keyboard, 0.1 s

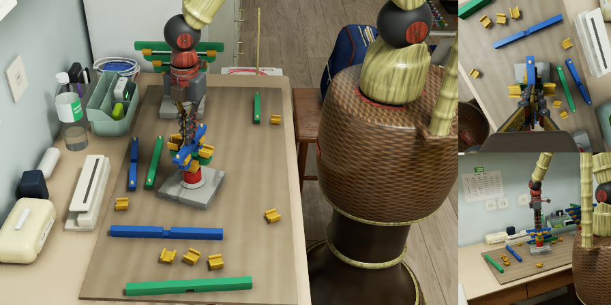R -105 765 1064, -1 100 0, -93 -1 37, 0. Camera 955, 0 61 79, 100 0 0

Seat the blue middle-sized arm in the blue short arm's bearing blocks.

> a1
